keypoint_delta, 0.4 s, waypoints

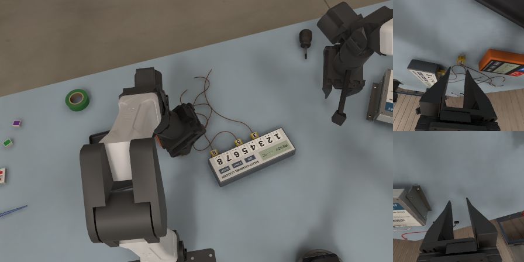R 276 759 516, 3 95 30, -99 -1 13, 34. L -98 783 405, 47 86 20, -40 1 92, 34. Camera 1670, -7 87 49, 100 8 0

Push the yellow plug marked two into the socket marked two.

R500500500500500500500500500 L500523500496500501498500502
